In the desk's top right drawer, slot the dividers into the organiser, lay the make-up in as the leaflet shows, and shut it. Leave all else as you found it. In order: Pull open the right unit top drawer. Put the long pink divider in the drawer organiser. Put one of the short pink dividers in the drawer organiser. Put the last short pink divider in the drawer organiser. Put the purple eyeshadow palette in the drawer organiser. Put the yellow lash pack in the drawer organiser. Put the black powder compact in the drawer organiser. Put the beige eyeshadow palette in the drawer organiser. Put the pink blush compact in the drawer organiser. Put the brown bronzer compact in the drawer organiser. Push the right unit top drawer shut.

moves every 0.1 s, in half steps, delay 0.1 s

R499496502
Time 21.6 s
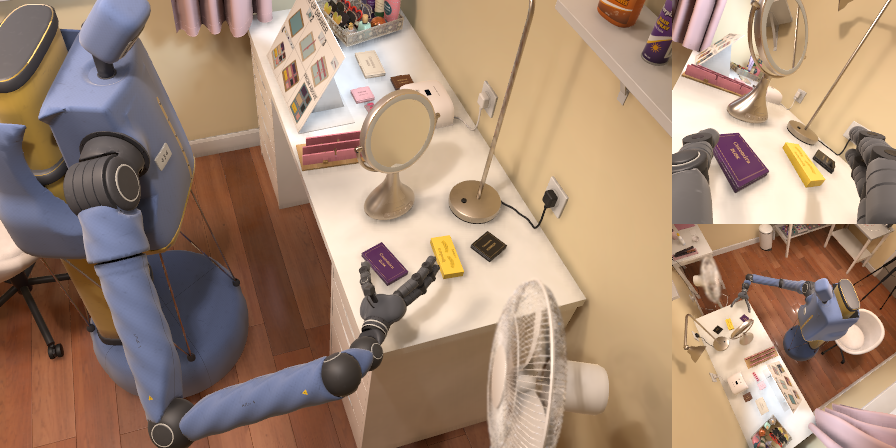C552 R551833475532506594586457473152t500408677i515590678m485590678e421868388

E510495
E535484
E568469
E597456
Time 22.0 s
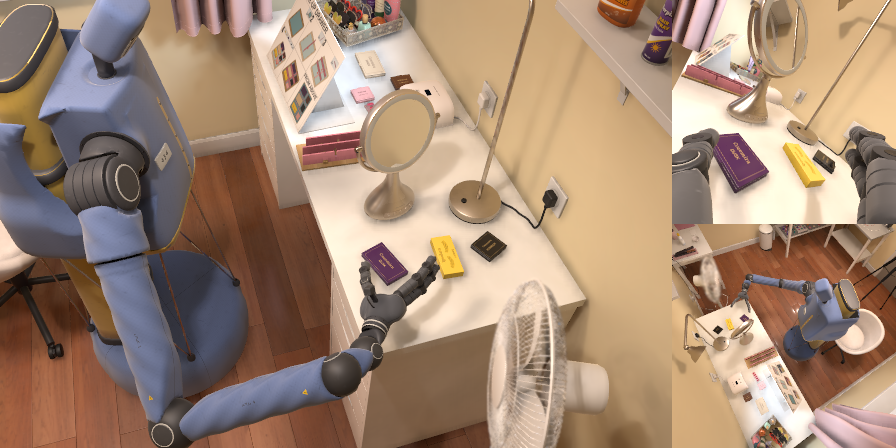C552 R551833476532506594586457473152t500408677i515590678m485590678e421868388

E610449
E605451
R498498502 E580463
hold
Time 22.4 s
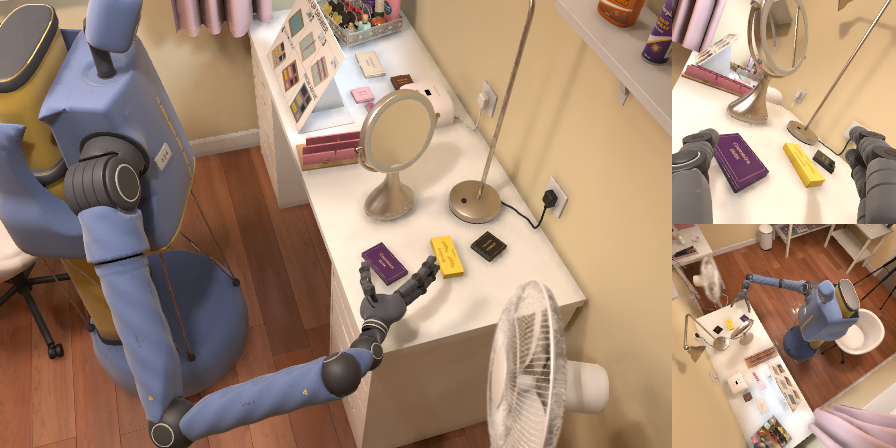C552 R551833476532506594586457473152t500408677i515590678m485590678e421868388

hold
hold
hold
hold
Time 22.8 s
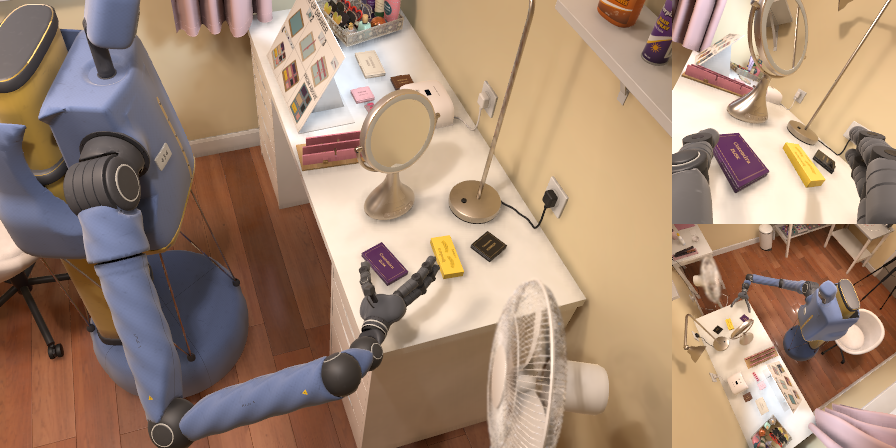C552 R551833476532506594586457473152t500408677i515590678m485590678e421868388

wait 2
E500505
E500526
E500556
E500582
E500589
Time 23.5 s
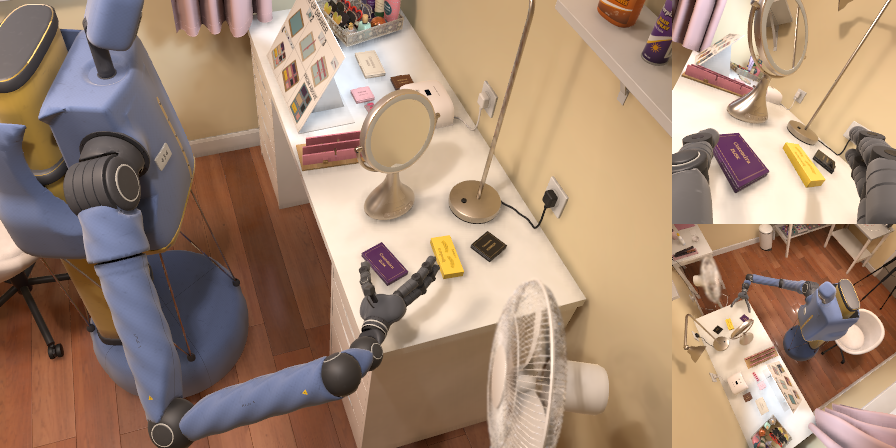C552 R551833476532506594586457473152t500408677i515590678m485590678e421868388

E500574
hold
hold
hold
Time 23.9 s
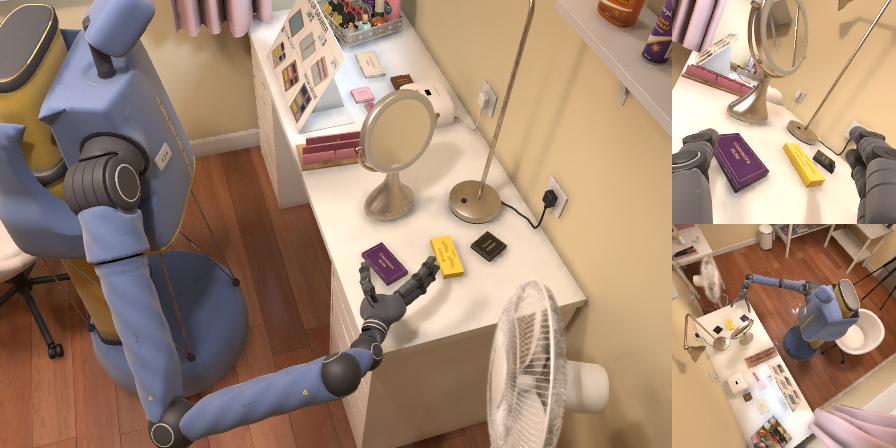C552 R551833476532506594586457473152t500408677i515590678m485590678e421868388

hold
hold
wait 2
R481500483503496488500
R461506464506492476500
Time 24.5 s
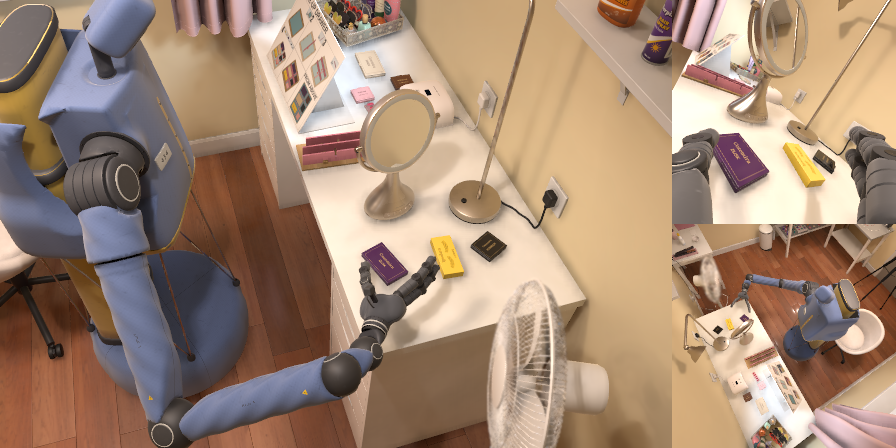C552 R551833475532506595586456474152t500408677i515590678m485590678e421868388

R445512446509490465500
R435514435511486455500
R431516428513484451500
R427516427513482451500
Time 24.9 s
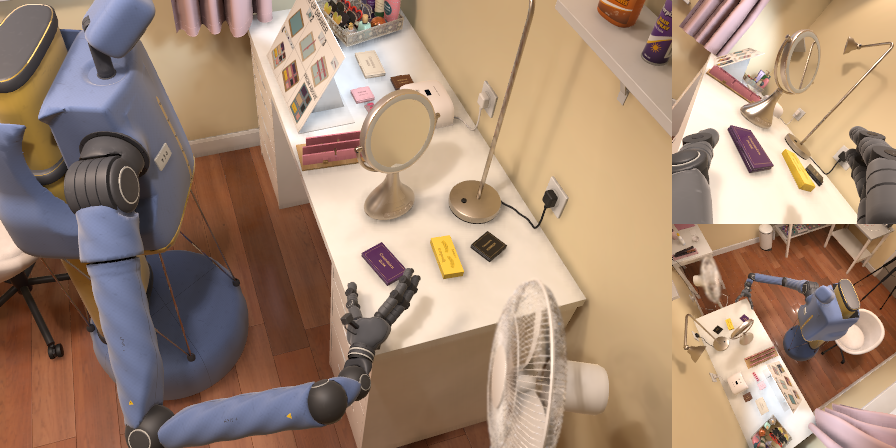C552 R538835462524491597572435477152t500408677i515590678m485590678e409868384

R427516427514482452500
R429514428514482452500
R437512435510484456500
R442510442509484460500
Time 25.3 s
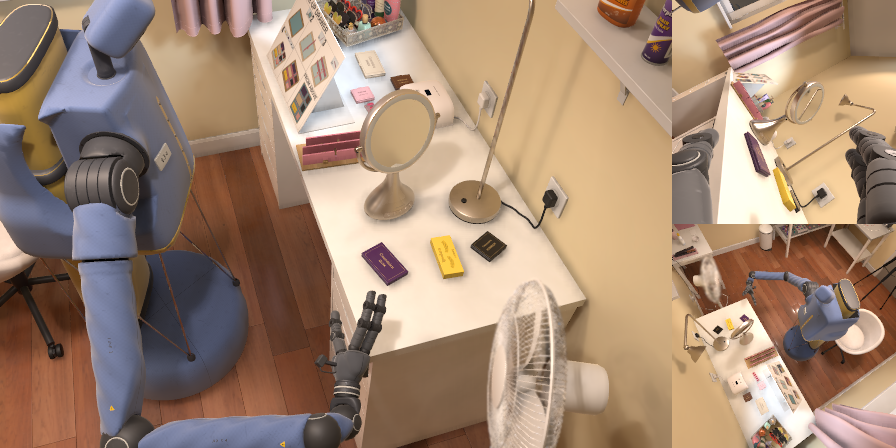C552 R523839446507477597547415476152t500408677i515590678m485590678e400857374

R449508452508486466500
R460504461507490475500
R468502469504492480500
R472500475504492482500
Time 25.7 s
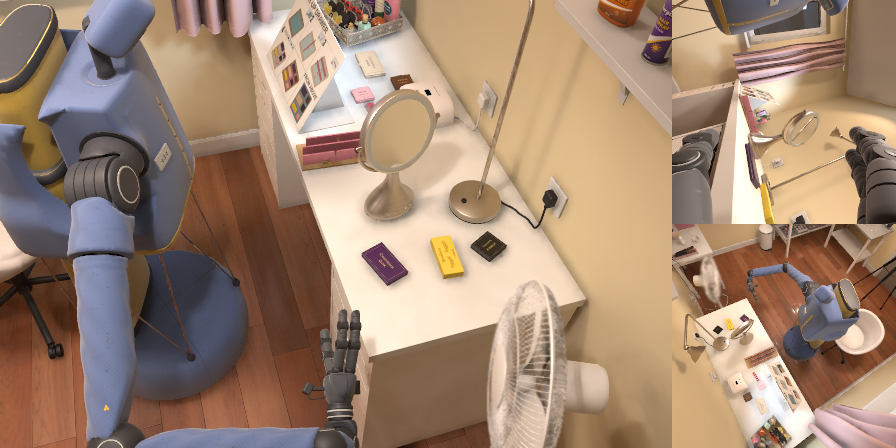C552 R513841436493471595528408474152t500408677i515590678m485590678e402834361

R471500476504492482500e516390468
R470502474504494482500e503408473
R466502472504494480500e497428481
R469502476504494482500e495448487
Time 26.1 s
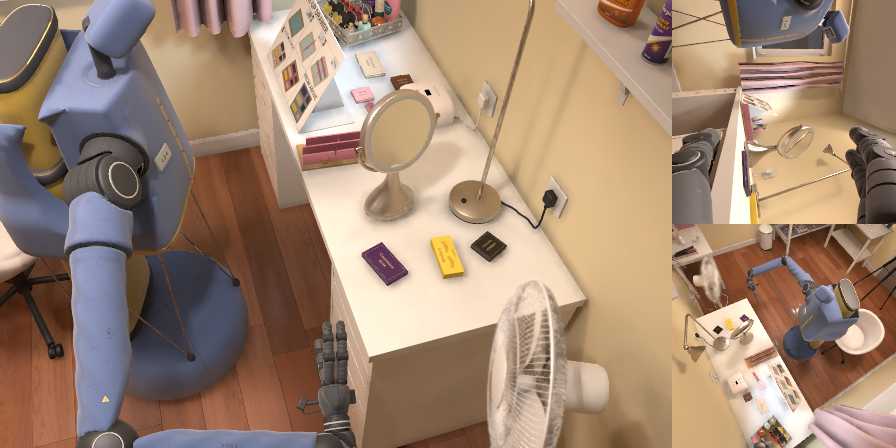C552 R507842429484469594517406471152t500408677i515590678m485590678e405813353

R483502488
hold
R498498504
hold
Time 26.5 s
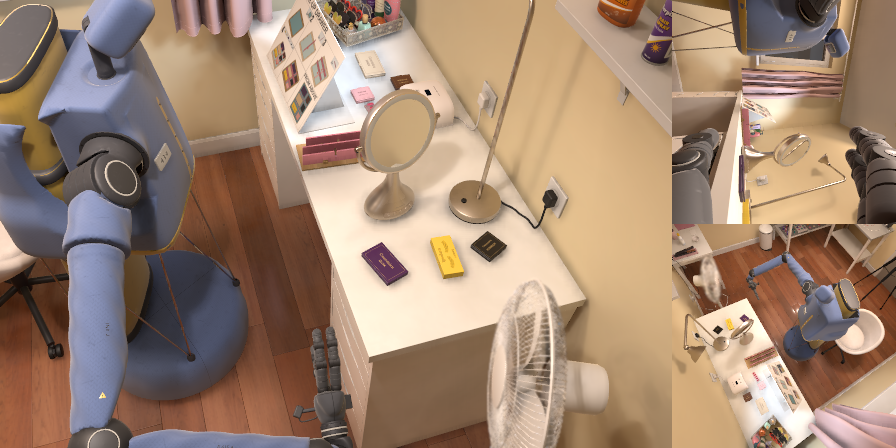C552 R504843427481469593511405471152t500408677i515590678m485590678e404806351

hold
hold
R498496506
R498494506
hold
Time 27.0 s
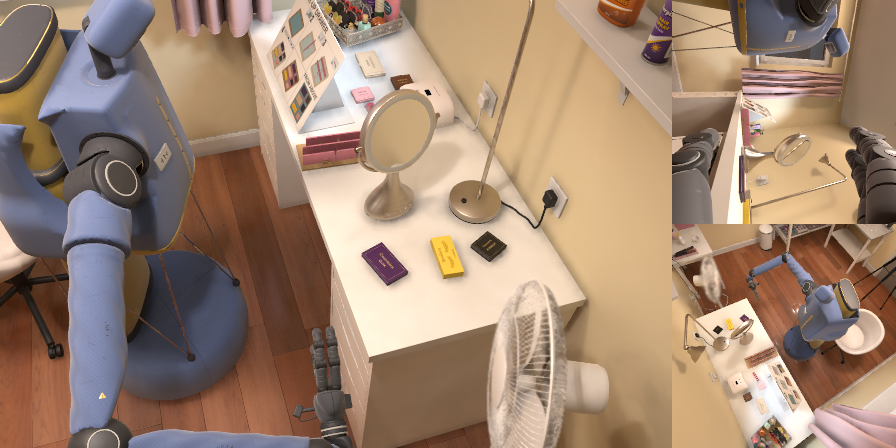C552 R504843427481469593512405471152t500408677i515590678m485590678e404806351

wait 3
R497496503501500498500
R497498503500502496500
R497500503497504492500
R497502503496504489500
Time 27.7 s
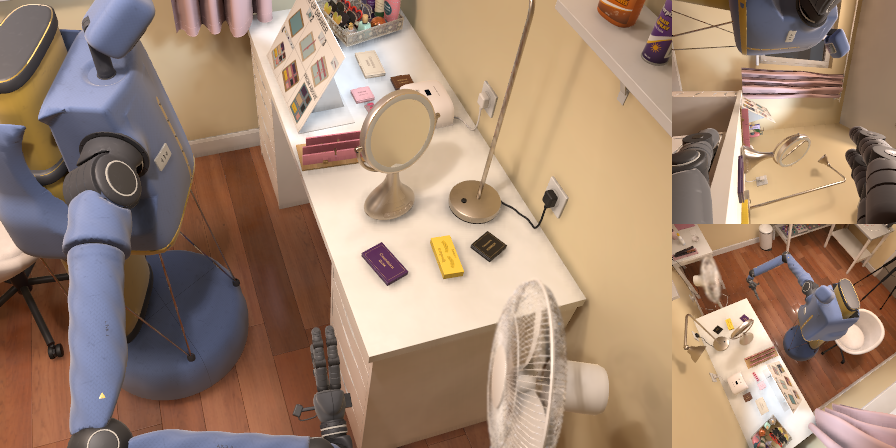C552 R504843427481469593510405471152t500408677i515590678m485590678e404806351

R495502502495506487500
R495504502494506484500
R493504501493508482500
R493506501492508479500
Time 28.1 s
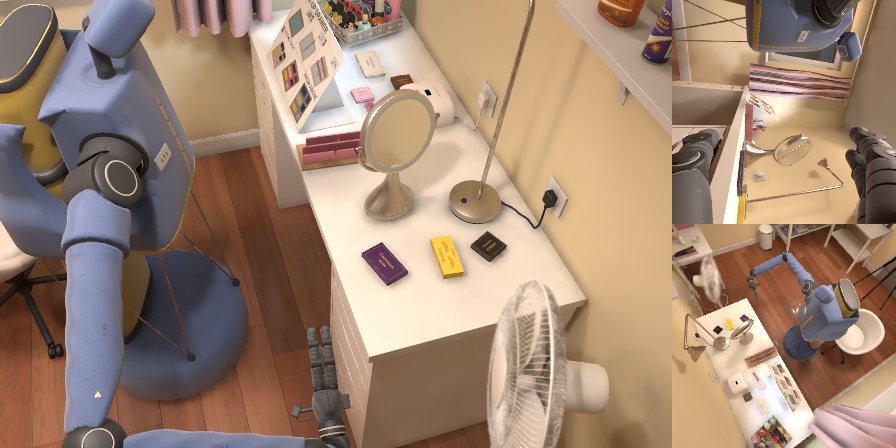C552 R503844427482474595500403474152t500408677i515590678m485590678e402803351

R492508499493510477500e497474492
R493508497491510474500
R492510494490512472500
R490506493490512467500
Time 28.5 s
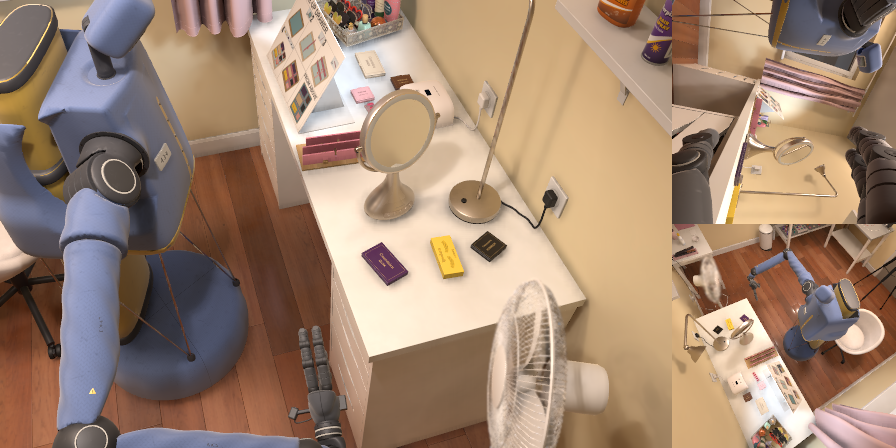C552 R502847427484483597481404480152t500408677i515590678m485590678e400797349

R488510493490512467500
R490508489489514465500
R489510486490516463500
R487510484488516462500
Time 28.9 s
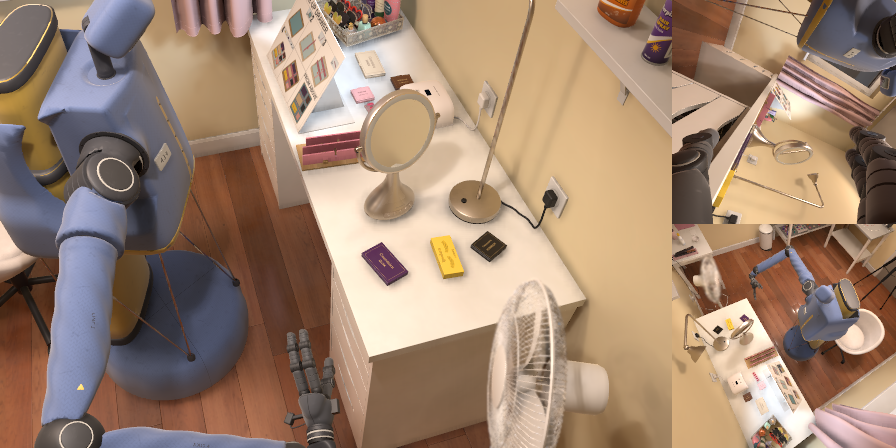C552 R501850425491492599456411489152t500408677i515590678m485590678e395790348

R487510484488514462500
R487508484489516460500
R486508481489516460500
R485506478490516458500
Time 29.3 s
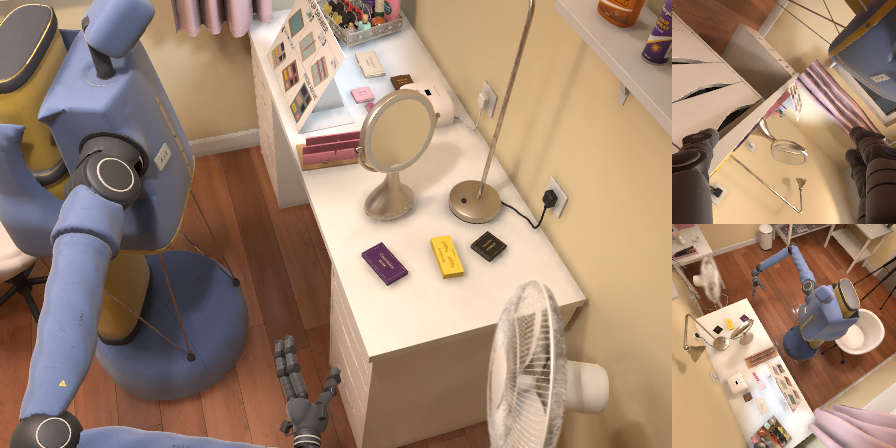C552 R499853421501501600431428502152t500408677i515590678m485590678e386784347

R485506480490518458500
R483506479489518460500
R484502478489518460500
R483502479489520460500
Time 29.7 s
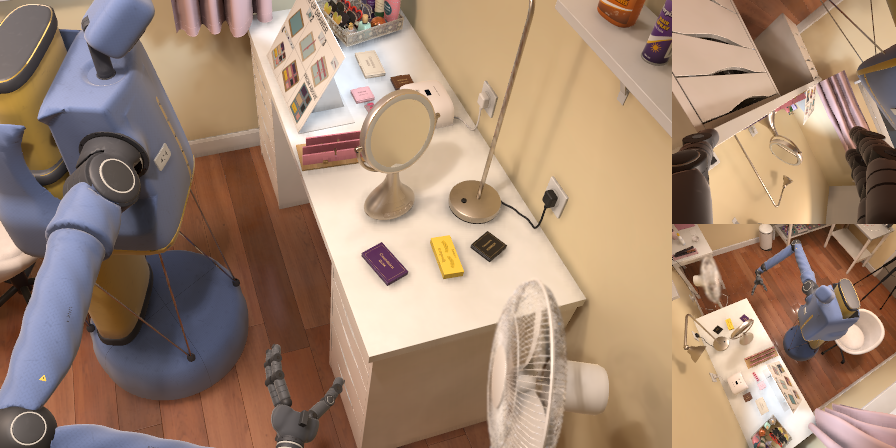C552 R496855416515507599413453517152t500408677i515590678m485590678e378777346

R485502480491520461500e455494504
R483500479491520461500
R483500479490522454500e431524507
R478500475488524453500e414536508
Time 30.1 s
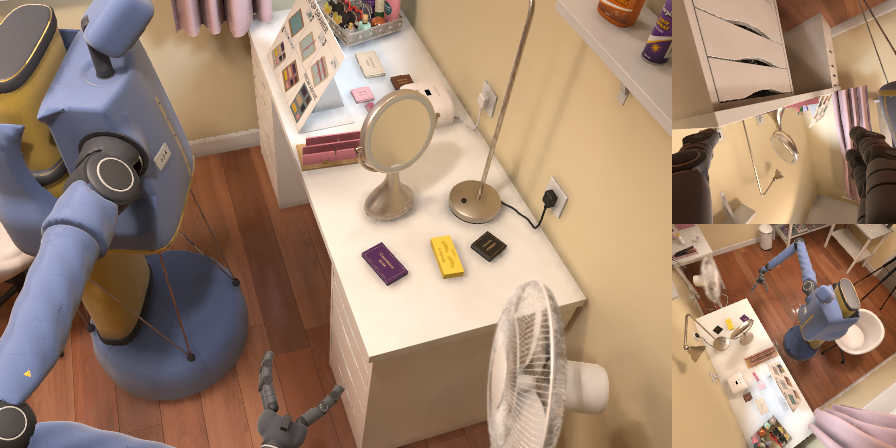C552 R494856412529508595407478530152t500408677i515590678m485590678e370772347

R475496476487528449500e411534509
R474498475485532443500e406538516
R472500475484534441500e407538512
R472498475484534443500e410536516
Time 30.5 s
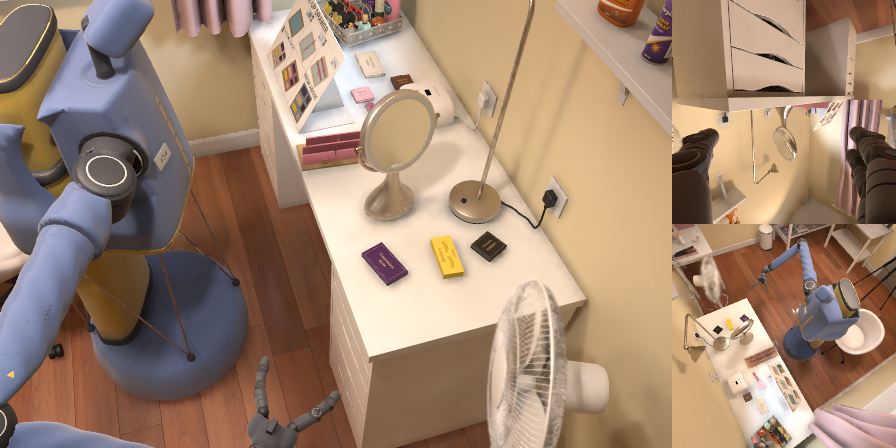C552 R492856408539506592408496539152t500408677i515590678m485590678e361774348

R472498479486532448500e425532513
R478496486490528458500e442530512
R484496491493520475500e466518509
R490496493495514482500e478514506
